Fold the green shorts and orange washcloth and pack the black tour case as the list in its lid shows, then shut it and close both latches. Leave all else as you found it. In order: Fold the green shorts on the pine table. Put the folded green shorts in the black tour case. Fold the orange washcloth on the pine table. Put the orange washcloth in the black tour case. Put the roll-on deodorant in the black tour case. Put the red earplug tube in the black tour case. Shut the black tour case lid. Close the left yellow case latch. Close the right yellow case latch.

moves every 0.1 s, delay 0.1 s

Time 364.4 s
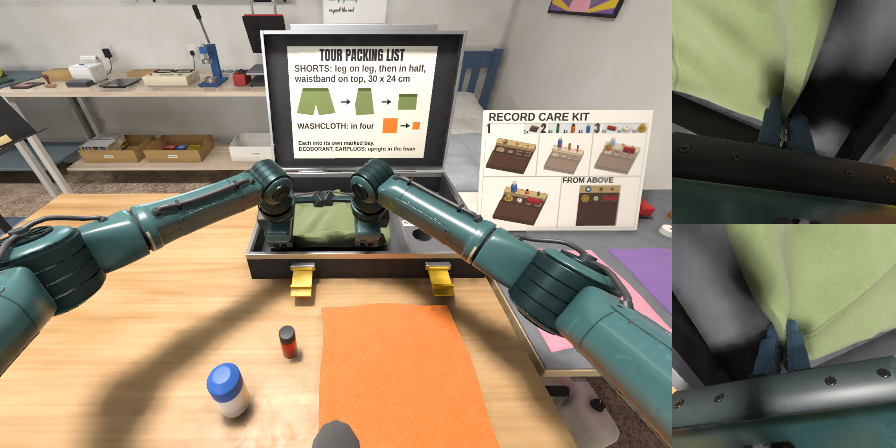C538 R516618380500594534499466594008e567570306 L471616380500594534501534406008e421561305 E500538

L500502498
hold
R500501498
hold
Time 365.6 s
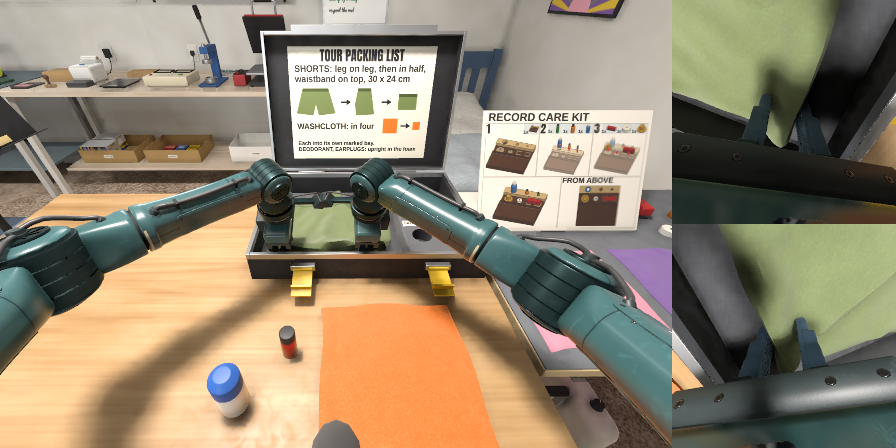C538 R517617377500596529500471596032e567569306 L471616376500596529501529404033e420561305 E500538

R500498494498500500513 L500497494498500500513
R500498494498500500500 L499497494498500500500
R500496494497500500503 L500497494498500500500
R500491495 L501492496498500500500
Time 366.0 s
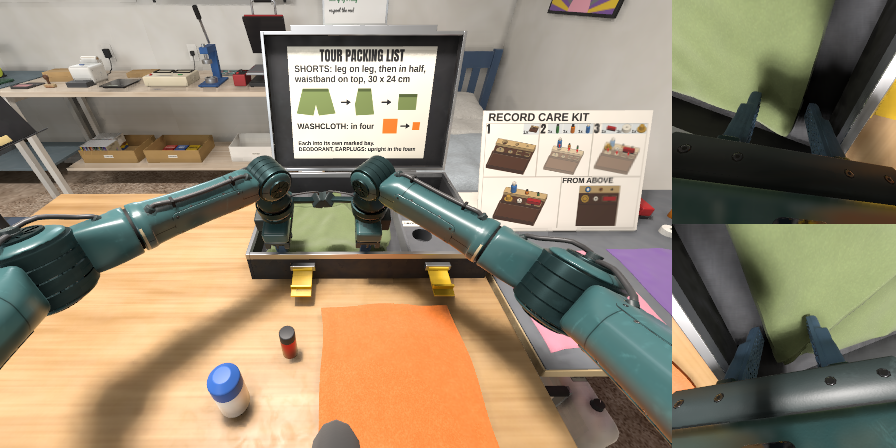C538 R517616374500597526500474597051e568569306 L471615374500596526501526404050e419560305 E500538

R500486497 L500486497
R500483498 L500482498
R500483498 L500483498
R500483498 L500483498
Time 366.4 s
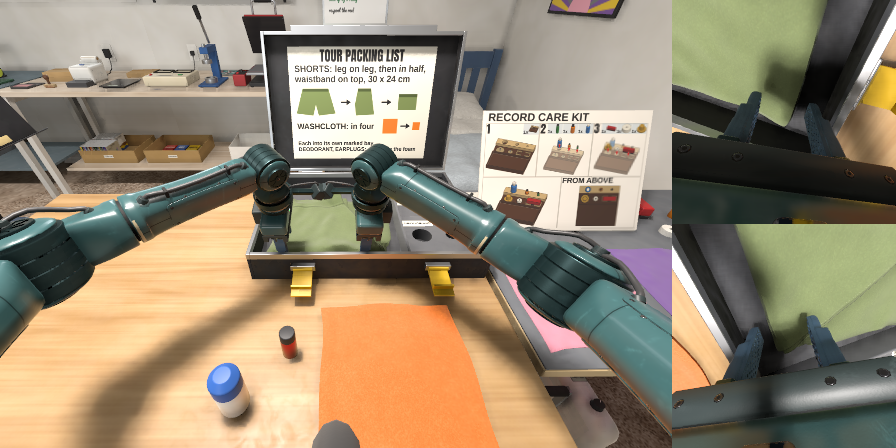C538 R517610373500597525500475597051e569567307 L471609372500597525501525403050e419558305 E500538

R500484498 L500484498
R500490499 L500490499
hold
R500500500 L500500500
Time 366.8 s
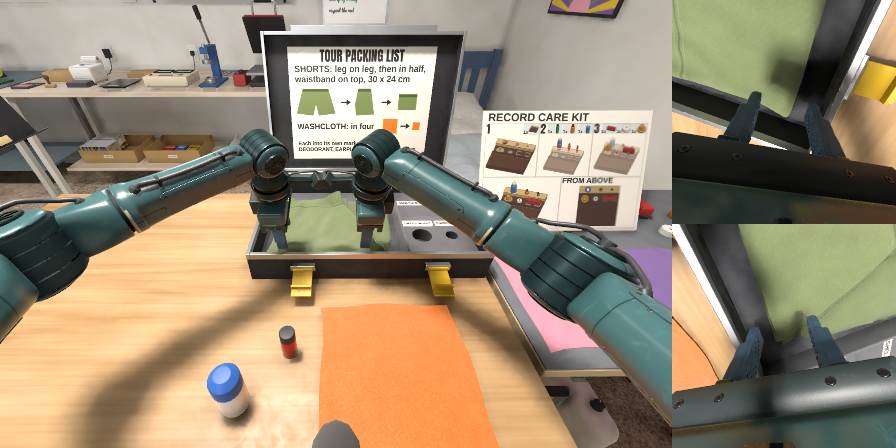C538 R517605372500597525500475597051e569565308 L471603372500597525501525403050e418556306 E500538

hold
L500499500
R500495500e502494500 L500495500e500491501
R500488500e502486500 L500488500e500484500
R500480500e501480500 L499480500e500479500
R500475500e500478500 L500475500e500477500
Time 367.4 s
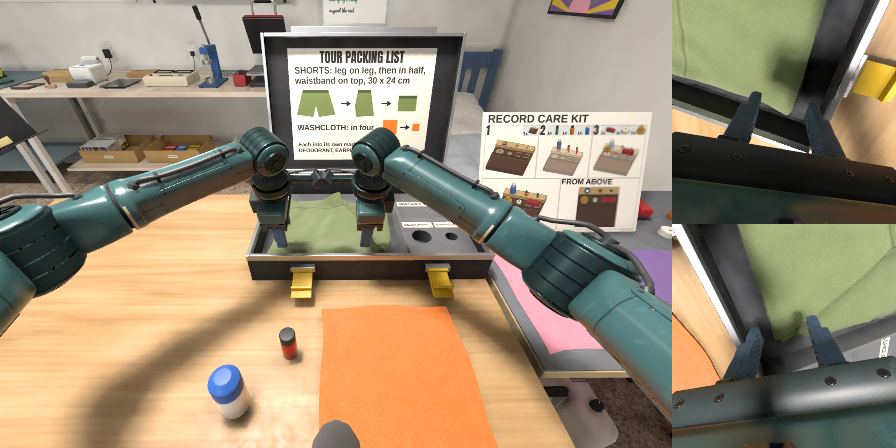C538 R517604372500597525500475597051e569563308 L471603372500597525501525403050e418553306 E500538

R500474500e500478500 L500475500e500477500
R500478500e500479500 L500478500e501479500
R500479500e501478500 L500478500e500479500
R500481500e501480500 L500481500e500480500
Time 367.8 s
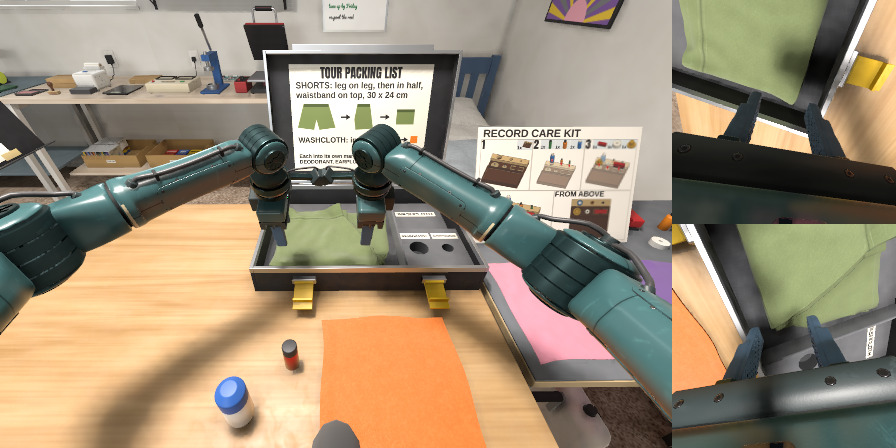C538 R517603372500597525500475597051e569563308 L471602372500597525501525403050e418553306 E500538

R500483500e500483499 L500484500e500482500
R500490500e500487499 L500490500e501487500
hold
hold
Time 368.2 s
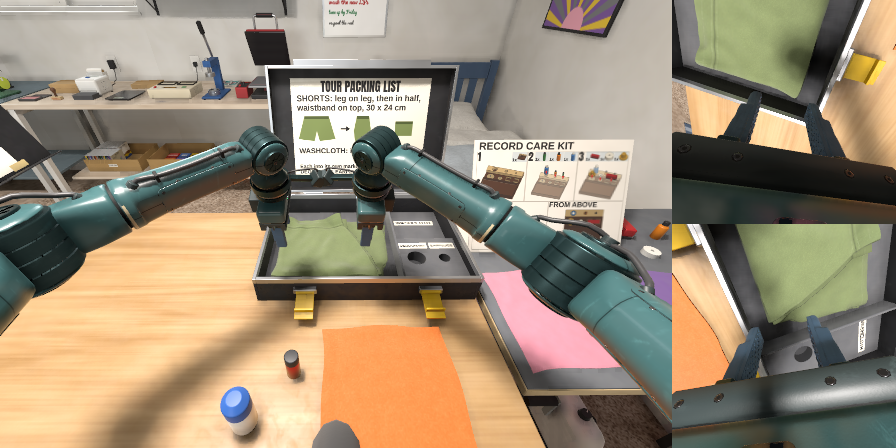C538 R517604372500597525500475597051e569564308 L471602372500597525501525403050e418554306 E500538

hold
R500499500
hold
R502500496 L501500497
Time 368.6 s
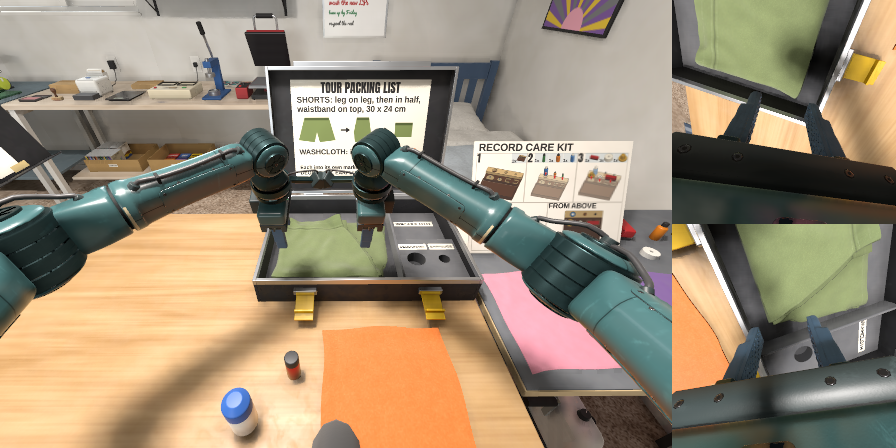C538 R517604372500597525500475597051e569564308 L471603372500597525501525403050e418554306 E500538

R506500490499499500500 L505500490499500500500
R512500481498499500495 L509500481498500501495
R518499472497500500500 L514499471497500501500
R521500466496500500493 L516500466496500500494
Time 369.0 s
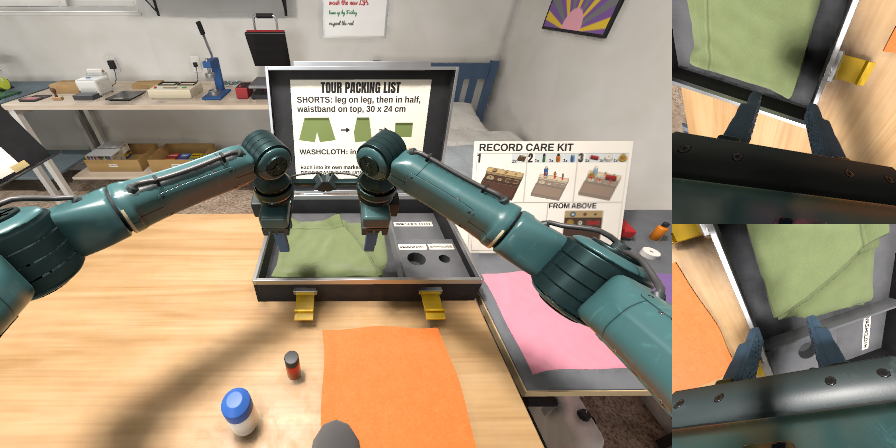C538 R519604368500597524499476597048e574566306 L473603368500597524501524403047e417555306 E500538

R521500464496500500500 L516500464496500500500
R520501464496500500495 L516500464496500500496
R519501464495499500500 L516500464496500500500
R519501464495499500500e527500486 L515500464496500500497
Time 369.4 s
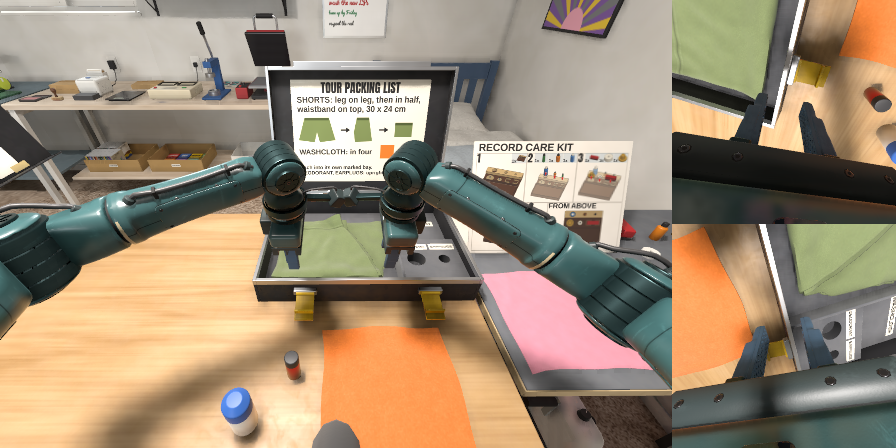C538 R528604353500598519499481598036e587570301 L480603353499598519501519402037e416556305 E500538

R518501464496500500500e529493486 L514500464496500500500
R517502463496500500500e527495485 L514502463496500500500
R516505462496500500500e524499484 L514505462496500500500
R515508463496500500497e525495484 L514507463497500500500
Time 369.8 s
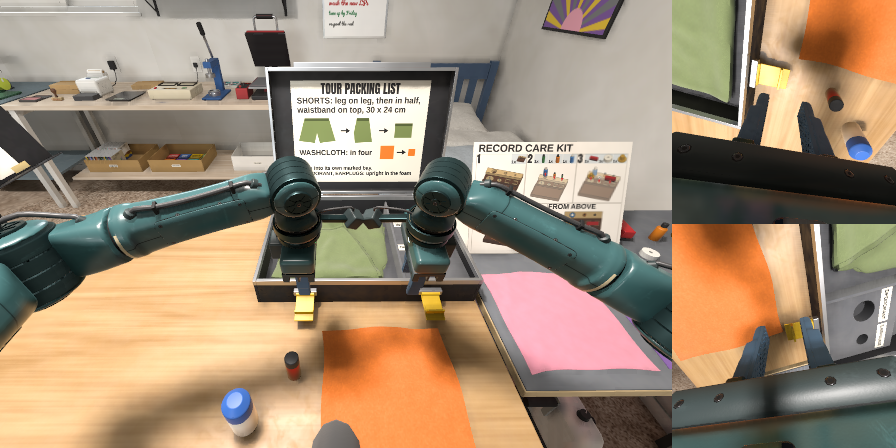C538 R536605338500599514499486599036e599570295 L487604337499599514501514401034e417559305 E500538

R515510462496500500500e525495482 L513509462497500500500e505507500
R515512462496500500500e522499480 L512511462496500500500e506507500
R514514462496500500500 L512513462496500500500
R512515463496500500500 L512515462496500500500
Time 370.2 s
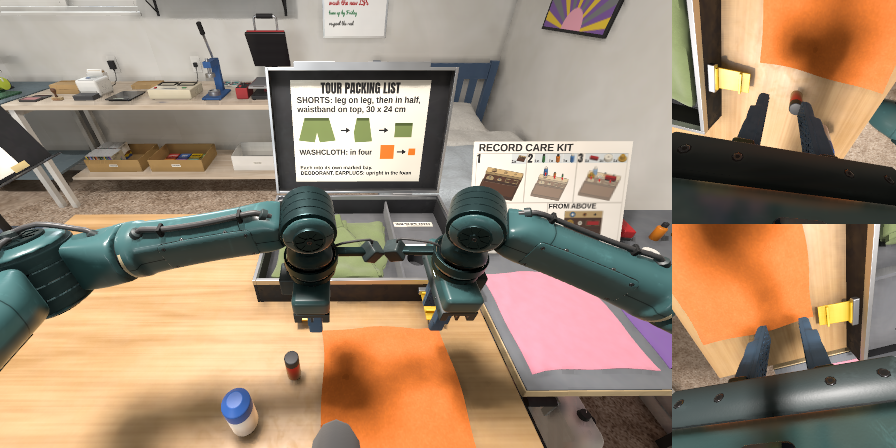C538 R542609321499600509498491600033e609568287 L492607321499600509501509400034e419562305 E500538

R511515463497500500500 L510515463497500500500
R509516463497500500500 L508515464497500500500
R508516464497500500500 L507515464
R507517465 L506517464498500500500
